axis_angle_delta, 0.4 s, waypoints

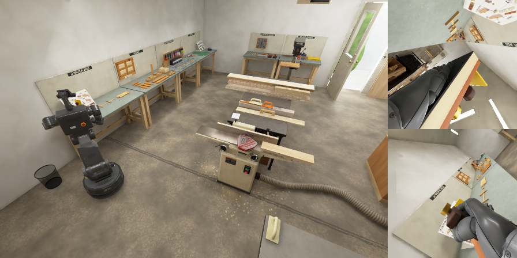R 494 33 1164, 88 45 16, 44 -89 7, 0, tips 17 48 116, 21 53 124, 5 36 119, -11 42 119, -27 56 108. L 582 -48 1097, 19 -43 88, -36 81 47, 30, tips 57 -103 75, 26 -143 98, 4 -153 102, -18 -145 98, -40 -122 85. Base. Camera -2125 -190 2289, 67 -44 -59, -56 -83 -1

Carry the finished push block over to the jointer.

right position: 0.1 -0.1 -0.1; rotation: -0.35 0.93 -0.04 0.8; thumb: 0.6 3.0 -1.9; index: -0.3 -2.8 -1.5; middle: 0.0 -0.4 -0.3; ring: 0.0 -0.1 0.0; little: 0.0 -0.1 0.0
left position: -0.1 -0.1 0.4; rotation: 0.35 -0.87 0.35 0.3; gripper: 3.0; thumb: -0.2 0.0 0.1; index: 0.1 -0.3 -0.6; ring: 0.0 0.0 0.0; little: 0.0 0.1 0.0
base: -0.4 -1.5 -0.7
